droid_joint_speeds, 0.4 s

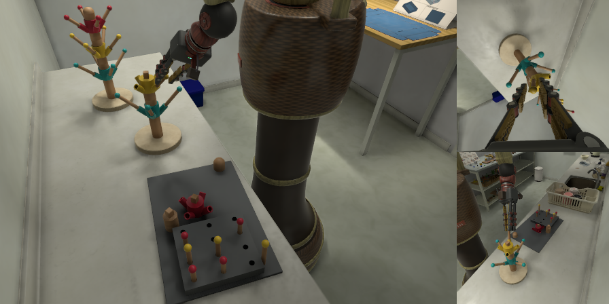R joints -47 21 45 107 -81 46 -150, 442 155 275, 50 -50 -71, 86 22 45, 29. Torso joints 534. Base. Camera 385 1003 697, -11 -75 -65, -99 15 -1

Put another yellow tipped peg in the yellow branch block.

[-0.20, -0.24, 0.06, 0.08, -0.02, -0.10, 0.41, 0.78, 0.000, 0.000, 0.000, 0.000]
